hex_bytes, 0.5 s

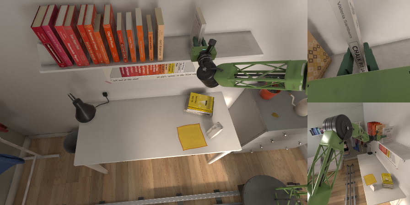R 212 577 708, -9 0 100, 100 0 9, 27. Base. Camera 2093, -1 87 50, 100 2 0

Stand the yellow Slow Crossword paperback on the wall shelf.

81C7FF6B0800800800BCA800800800
